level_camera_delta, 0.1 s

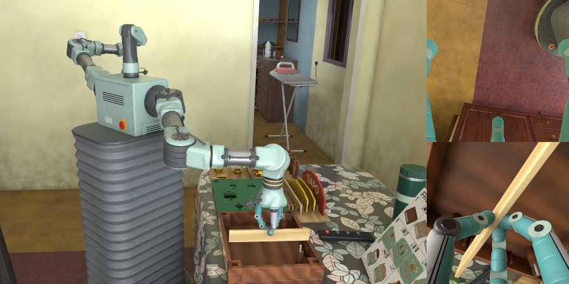R 183 622 1048, 0 100 0, -8 0 100, 2, tips 0 -12 146, 5 5 146, -5 5 146. L -465 400 2139, 0 100 0, 73 0 -68, 142, tips 0 82 147, 71 -41 147, -71 -41 147. Base. Camera 737, 0 30 95, 100 -1 0

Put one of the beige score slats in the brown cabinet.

R499500500497500500510t500517490i479486483m521486483 L500500500500500500500 B500500500
